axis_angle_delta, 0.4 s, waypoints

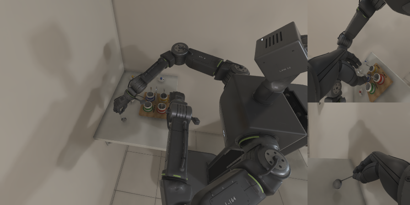R 645 -54 137, 21 1 -98, 75 64 17, 0, tips 13 32 105, 18 41 105, 3 45 106, -11 38 102, -23 40 92. L 346 -44 281, 16 -36 -92, 13 93 -34, 33, tips 13 -17 104, 18 -62 105, 3 -62 106, -10 -62 102, -23 -64 91. Camera 387 398 804, 9 -64 -77, -99 -15 1

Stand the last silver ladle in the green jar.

right position: -5.0 -4.5 2.3; rotation: 0.01 0.00 1.00 27.4; thumb: 0.0 0.4 -0.1; index: -0.1 -0.1 0.0; middle: 0.0 -0.3 -0.1; ring: 0.0 0.0 0.0
left position: 0.0 0.0 0.0; rotation: 0.97 0.03 0.25 0.1; gripper: 3.3; thumb: 0.0 0.0 0.0; index: 0.0 0.0 0.0; middle: 0.0 0.0 0.0; ring: 0.0 0.1 0.0
